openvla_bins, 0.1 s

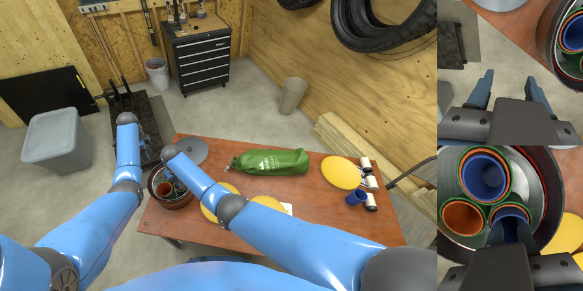R -175 168 872, 0 59 81, 82 -46 34, 26. L -356 37 915, 1 59 81, 29 77 -57, 56. Base. Head 0 54. Camera 927, 0 -59 -81

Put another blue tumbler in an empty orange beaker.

128 131 132 128 128 128 79 128 128 128 128 128 128 153 128 128 128 128 128
